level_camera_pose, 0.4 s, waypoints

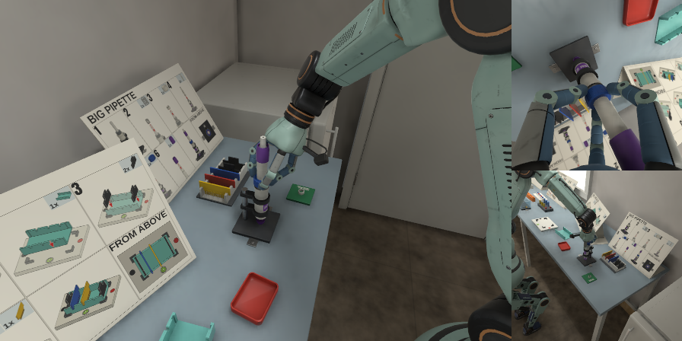R 22 420 519, -43 89 -17, -82 -46 -33, 34, tips 0 -24 146, 23 12 146, -22 13 146. Camera 574, 1 61 80, 100 -1 0
R506605380457589483418454467034t500500500i500500500m500500500

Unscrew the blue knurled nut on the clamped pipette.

R505605381487589456475454415019t500513495i480491490m520489490
